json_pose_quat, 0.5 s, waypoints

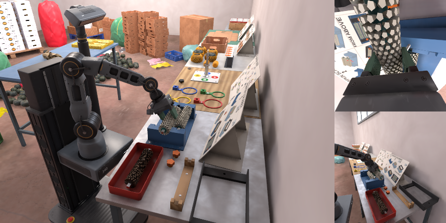R 428 189 156, 51 9 -85, -83 -22 -52, 50. Base. Camera 907 -654 757, -44 74 -51, 87 50 -1
{"arm": {"position": [0.428, 0.189, 0.156], "rotation": [0.201, -0.758, 0.593, -0.182], "gripper": 0.050}, "base": [0.000, 0.000, 0.000]}

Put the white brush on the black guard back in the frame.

{"arm": {"position": [0.322, 0.303, 0.145], "rotation": [0.206, -0.759, 0.586, -0.195], "gripper": 0.040}}
